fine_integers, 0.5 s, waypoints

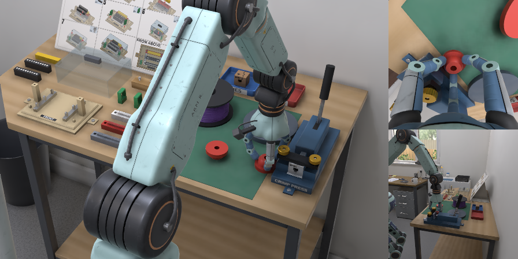R 435 -243 26, 1 0 -100, 100 7 1, 37, tips 0 -24 147, 24 14 148, -24 15 148. Base. Camera -693 -142 1024, 78 5 -63, 6 -100 0
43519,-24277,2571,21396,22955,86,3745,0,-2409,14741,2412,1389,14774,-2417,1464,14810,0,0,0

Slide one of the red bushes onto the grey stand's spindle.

43792,-23719,3534,21394,22970,73,1702,0,-909,13941,357,153,13623,-356,171,13643,-8,0,1
